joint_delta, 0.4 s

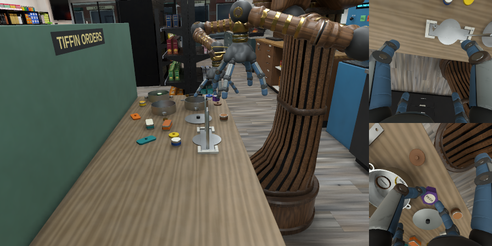R joints 24 86 -109 131 74 -78 8, 412 7 101, 0 0 -100, -19 98 0, 39, tips 0 -29 179, 135 0 167, 0 29 179, -135 0 166. L joints 106 79 -78 133 90 -106 169, 377 539 278, 0 0 -100, 79 -61 0, 195, tips 0 110 179, 110 0 179, 0 -110 179, -110 0 179. Torso joints 346. Base. Camera 564 1531 537, 4 -93 -38, -100 -2 -5

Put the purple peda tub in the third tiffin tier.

R576534518438555523318485t500502499i500500500m500497499r501500501 L501498497500496501499500 T503 B500500500
